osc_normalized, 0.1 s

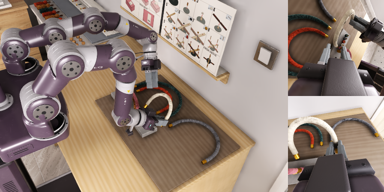R 510 -221 101, 84 -7 -53, -2 -100 9, 15. L 560 -48 158, -24 -55 -80, -83 -32 46, 36. Base. Camera 36 -864 973, 37 64 -67, 86 -50 0

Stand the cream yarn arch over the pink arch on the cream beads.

[-0.003, 0.006, 0.000, 0.008, 0.001, 0.003, 1.00, -0.002, -0.003, -0.003, 0.000, 0.000, 0.000, 0.23, 0.000, 0.000, 0.000]
